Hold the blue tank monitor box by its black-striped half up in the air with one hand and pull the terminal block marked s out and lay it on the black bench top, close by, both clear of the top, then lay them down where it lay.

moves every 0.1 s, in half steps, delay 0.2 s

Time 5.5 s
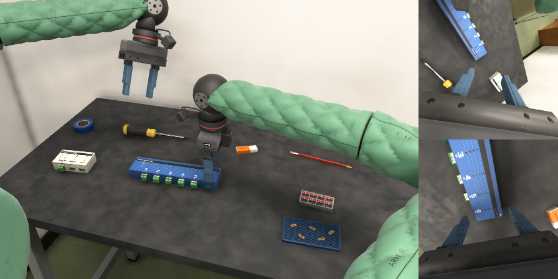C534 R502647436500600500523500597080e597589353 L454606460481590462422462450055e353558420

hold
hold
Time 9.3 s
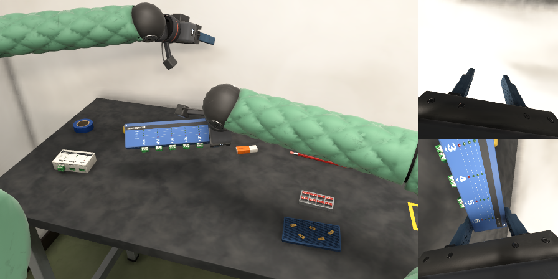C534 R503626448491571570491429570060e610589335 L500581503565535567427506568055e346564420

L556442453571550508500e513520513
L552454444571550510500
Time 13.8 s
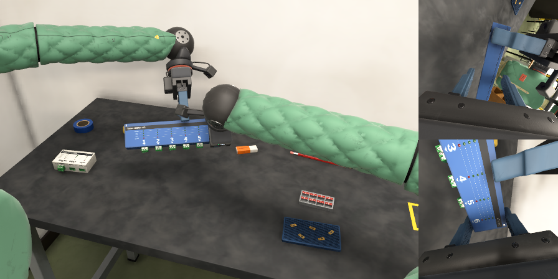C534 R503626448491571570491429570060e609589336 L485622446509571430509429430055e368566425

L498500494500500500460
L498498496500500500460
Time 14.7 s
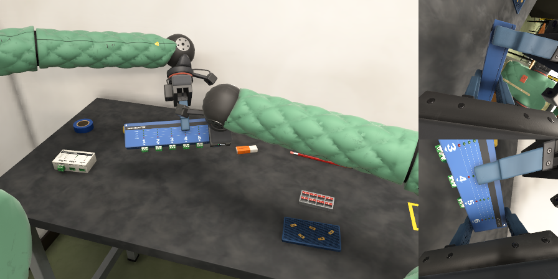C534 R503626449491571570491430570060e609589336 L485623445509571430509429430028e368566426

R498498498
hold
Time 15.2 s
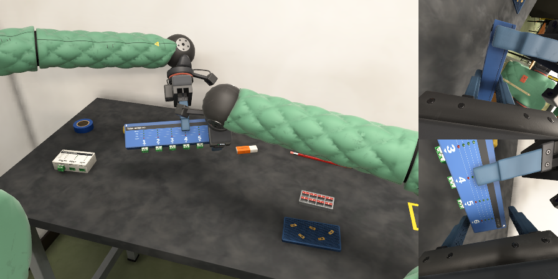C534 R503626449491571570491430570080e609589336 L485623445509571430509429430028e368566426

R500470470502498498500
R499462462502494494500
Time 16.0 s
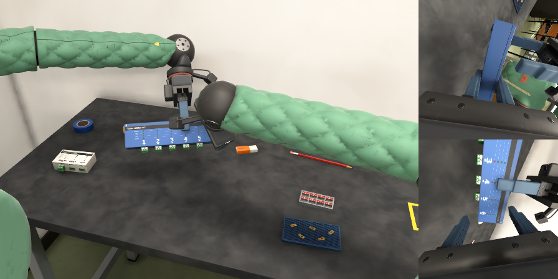C534 R499620438491570570443438555059e610581331 L485624445509571430509429430028e368566426

R460516475507438439500e477474520
R462516479507440441500e476474520
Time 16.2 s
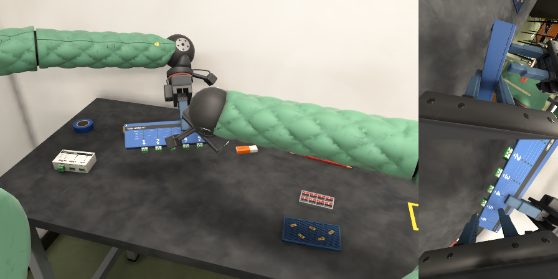C534 R494623435490571570419453536034e608577332 L485624445509571430509429430028e368566426

R465518485508444443500e476476522
R473516490506450449500e477480520
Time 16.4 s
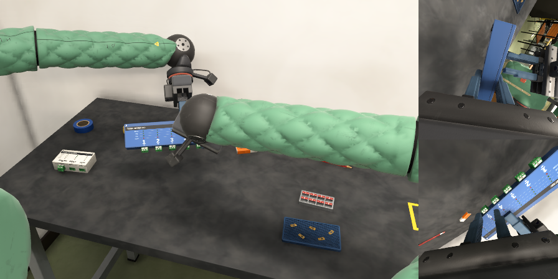C534 R491625433490571570405472515024e605574334 L485624445509571430509429430028e368566426

R482510495503466466500
R490504497503482482500
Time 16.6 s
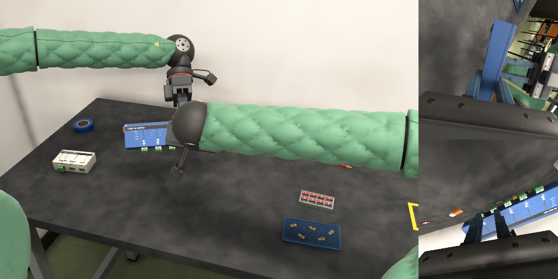C534 R488627432491571570400492495024e603571335 L485624445509571430509429430028e368566426

hold
hold
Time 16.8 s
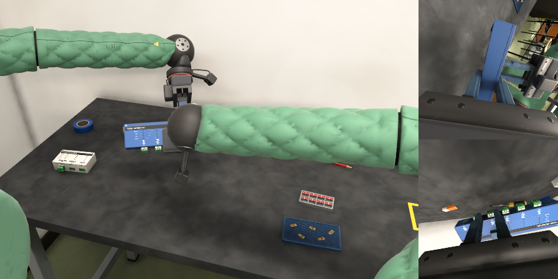C534 R486628432491571570401499487024e602569336 L485624445509571430509429430028e368566426

R498504504
R495512510
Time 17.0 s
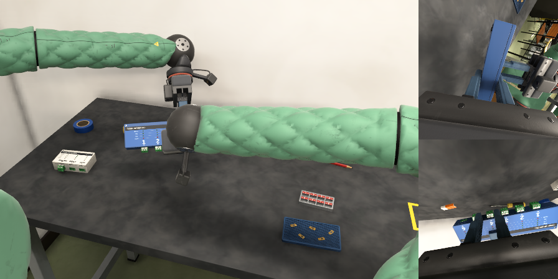C534 R487628432491571570401500487024e602569336 L485624445509571430509429430028e368566426

R493518519
R494520523
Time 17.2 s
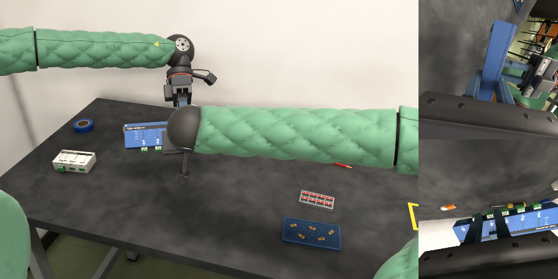C534 R486629433491571570401500487024e602570337 L485623445509571430509429430028e368566426

R496512520
R497500514
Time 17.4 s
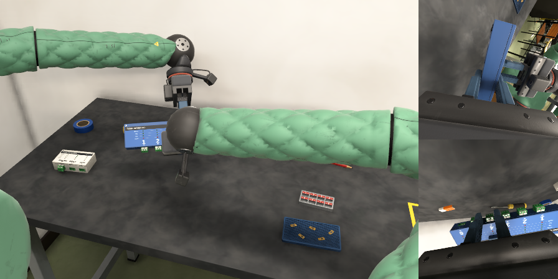C534 R486632436491571570401500487024e601572340 L485624445509571430509429430028e368566426

R499492508
R498494502e496500506
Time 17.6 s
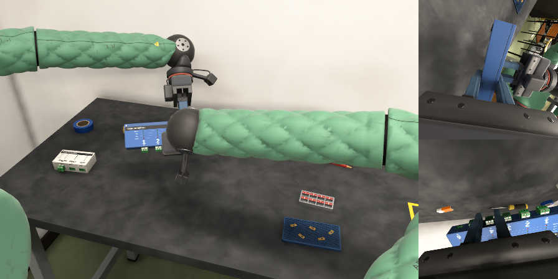C534 R486632438491571570401500487024e600572341 L485624445509571430509429430028e368566426

hold
hold
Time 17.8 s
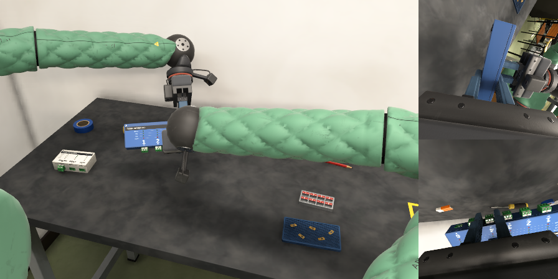C534 R486632438491571570401500487024e600572341 L485623445509571430509429430028e368566426

hold
R498496498500500500476
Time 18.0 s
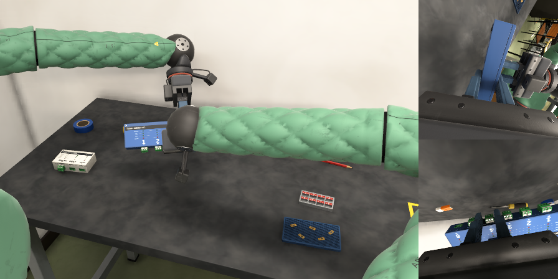C534 R486632438491571570401500487024e600571341 L485624445509571430509429430028e368566426

hold
hold
hold
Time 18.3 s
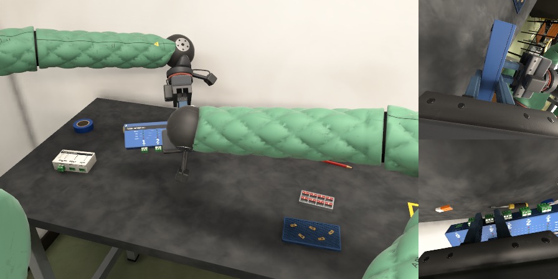C534 R485632438490571570401499487019e600571341 L485624445510571430509429430028e368566426

hold
hold
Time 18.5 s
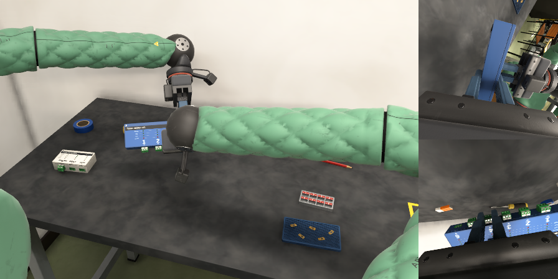C534 R485632438490571570401499487015e600571341 L485623445510571430509429430028e367566426

R500498498
R500502494
R501508488
R500516480
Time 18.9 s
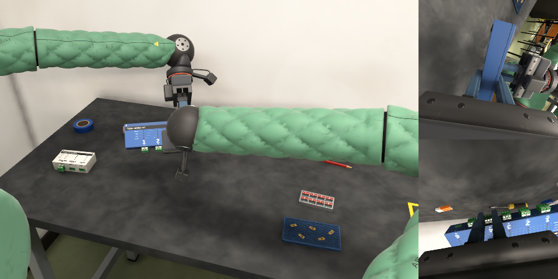C534 R485632438490570570401499487015e600572341 L485624445510571430509429430028e367566426

R502524474
R504528470
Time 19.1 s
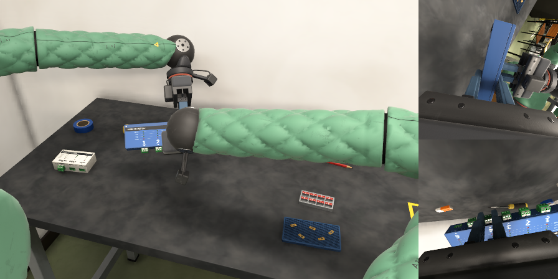C534 R486633437490570571401499487015e601573340 L485624444509570430509429430028e367567426

R500518476
R499510486
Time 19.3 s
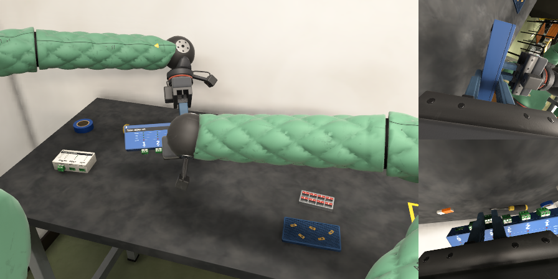C534 R486636434491570570401499487015e602574340 L485624445510571430509429430028e367566426

R499504492
R498500496
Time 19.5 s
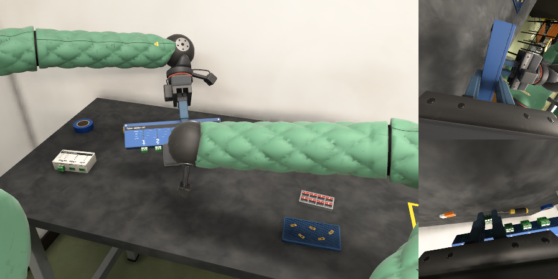C534 R486638432491571570401499487015e602575339 L485623445509571430509429430028e368566426

hold
hold
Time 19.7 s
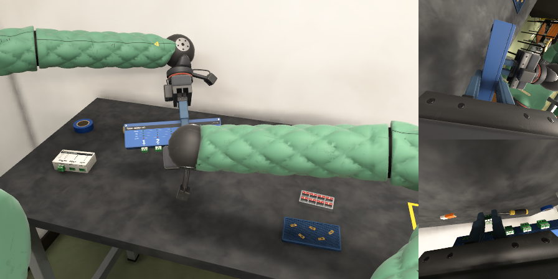C534 R486639432491571570401499487015e603576339 L485624445509571430509429430028e368566426

hold
R501500486492500499500
R502504470478500498500e494484498
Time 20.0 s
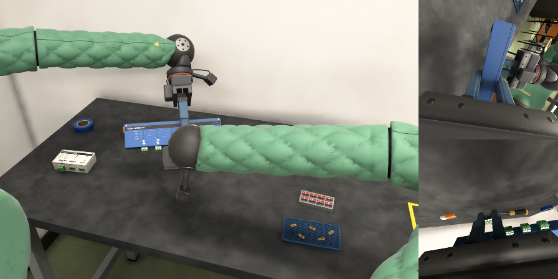C534 R486639432491571570401499487015e602576339 L485624445509571430509429430028e368566426

R505516456459500495500e486476503
R506528445445500492500e481478514
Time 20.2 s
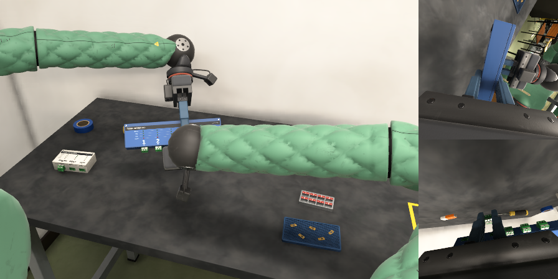C534 R487639430491574567401499487015e602573338 L485624445509571430509429430028e368566426

R504540450437500491500e474494532
R503544462435500491500e468508549
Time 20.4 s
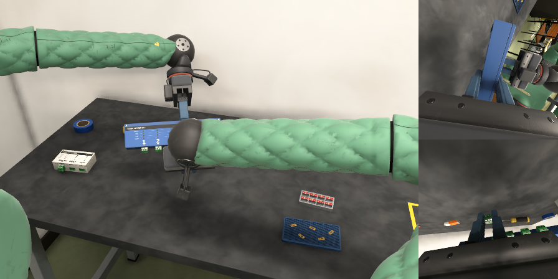C534 R488643423493587548401499487015e600570339 L485623445509571430509429430028e368566426

R502544474439500493500e464518557
R501538482447500492500
